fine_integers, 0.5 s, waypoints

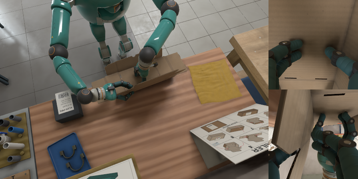R 680 -82 853, 1 92 -40, -100 1 -1, 15, tips 0 -27 146, 12 6 147, -12 4 147. L 625 1 800, -2 -10 -99, 100 -4 -2, 40, tips 0 29 145, 12 -26 146, -12 -28 147. Base. Camera 975 -185 1646, -33 14 -93, 38 93 1
68020,-8237,85347,-14997,15053,9723,1527,0,-2720,14592,1152,594,14651,-1152,441,14672,62526,135,80009,22239,21305,-1295,3950,0,2925,14522,1151,-2643,14601,-1152,-2826,14666,0,0,0

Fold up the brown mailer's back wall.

67991,-8191,84889,-15013,15079,9753,0,0,550,13150,1152,-1452,13505,-1152,-1743,13519,62650,116,78973,22199,21280,-1327,4547,0,3360,14609,1151,-3036,14899,-1151,-2856,14661,1,-2,-1
